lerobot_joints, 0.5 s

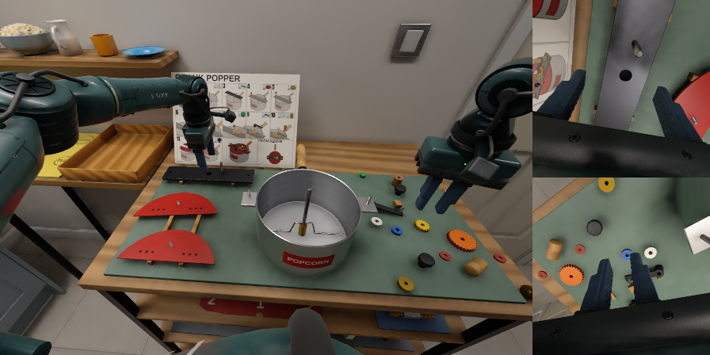R joints 123 51 -119 108 -71 82 -118, 435 -244 1011, 0 0 -100, 21 98 0, 22. L joints 99 27 -119 51 -67 77 -65, 618 273 921, 1 -1 -100, -99 -10 -1, 78. Torso joints 375. Base. Head 9 41. Camera 113 13 1312, 75 12 -65, 16 -99 0
{"right_j1.pos": 122.6, "right_j2.pos": 51.4, "right_j3.pos": -118.8, "right_j4.pos": 107.7, "right_j5.pos": -71.5, "right_j6.pos": 82.2, "right_j7.pos": -118.3, "right_grip.pos": 20, "left_j1.pos": 99.5, "left_j2.pos": 27.0, "left_j3.pos": -118.5, "left_j4.pos": 50.7, "left_j5.pos": -67.1, "left_j6.pos": 76.7, "left_j7.pos": -65.3, "left_grip.pos": 71, "t1.pos": 375.4, "forward.pos": 0.0, "left.pos": 0.0, "turn_left.pos": 0.0, "pan.pos": 9.1, "tilt.pos": 40.6}

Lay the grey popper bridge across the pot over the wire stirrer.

{"right_j1.pos": 121.9, "right_j2.pos": 63.2, "right_j3.pos": -124.0, "right_j4.pos": 103.5, "right_j5.pos": -77.6, "right_j6.pos": 82.5, "right_j7.pos": -132.8, "right_grip.pos": 20, "left_j1.pos": 99.6, "left_j2.pos": 27.1, "left_j3.pos": -118.5, "left_j4.pos": 51.0, "left_j5.pos": -67.2, "left_j6.pos": 76.5, "left_j7.pos": -65.1, "left_grip.pos": 71, "t1.pos": 375.3, "forward.pos": 0.0, "left.pos": -0.2, "turn_left.pos": 0.0, "pan.pos": 9.1, "tilt.pos": 40.6}
